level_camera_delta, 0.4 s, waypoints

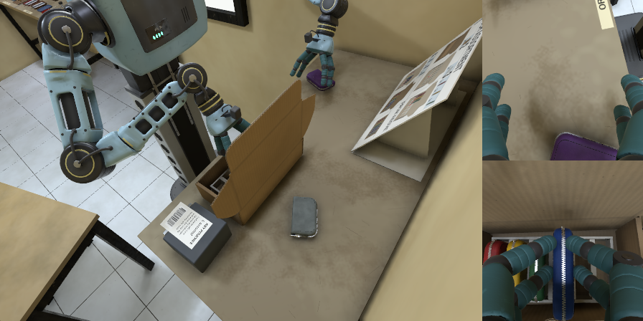R -71 521 442, 43 82 -37, -66 1 -75, 8, tips 19 -13 129, 19 11 128, -19 18 130, -19 -17 130. L 151 571 788, -35 81 -46, -66 13 74, 112, tips 19 66 131, 19 -66 131, -19 -66 131, -19 66 131. Base. Camera 659, -12 78 62, 99 16 0

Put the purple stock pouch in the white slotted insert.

R499501500499500501499t500500500i500500500m500492497r500507497 L535518573536524474500t500500500i500500500m500500500r500501500 B500500500
